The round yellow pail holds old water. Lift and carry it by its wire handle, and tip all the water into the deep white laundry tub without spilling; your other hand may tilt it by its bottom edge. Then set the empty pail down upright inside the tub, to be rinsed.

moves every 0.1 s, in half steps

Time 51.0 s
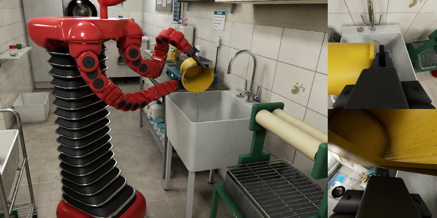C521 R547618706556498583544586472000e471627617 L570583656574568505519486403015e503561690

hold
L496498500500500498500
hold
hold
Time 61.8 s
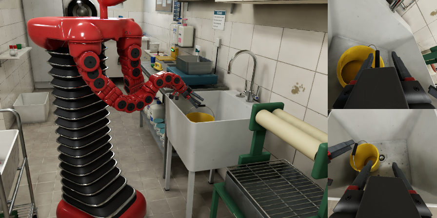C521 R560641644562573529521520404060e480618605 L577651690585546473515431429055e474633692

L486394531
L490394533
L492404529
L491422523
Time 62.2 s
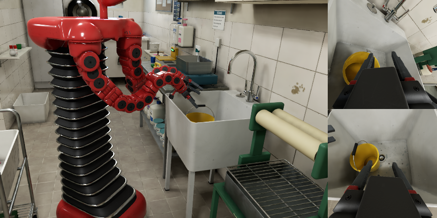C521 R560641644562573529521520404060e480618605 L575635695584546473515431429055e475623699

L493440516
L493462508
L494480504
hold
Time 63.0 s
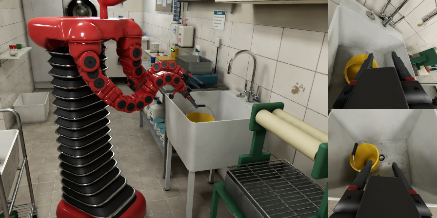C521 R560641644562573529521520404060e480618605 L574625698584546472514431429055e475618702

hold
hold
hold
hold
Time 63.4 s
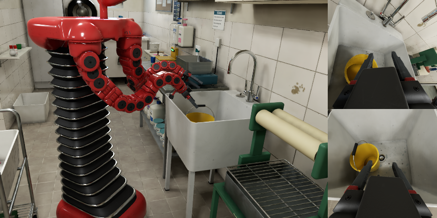C521 R560641644562573529521520404060e480618605 L574625698584546472514431429055e475618702

hold
hold
hold
hold
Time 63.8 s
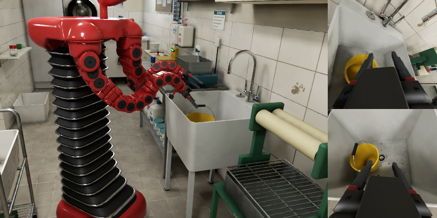C521 R560641644562573529521520404060e480618605 L574625698584546472514431429055e475618702

hold
hold
hold
hold
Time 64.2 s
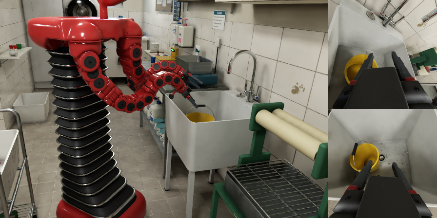C521 R560641644562573529521520404060e480618605 L574625698584546472514431429055e475618702

done
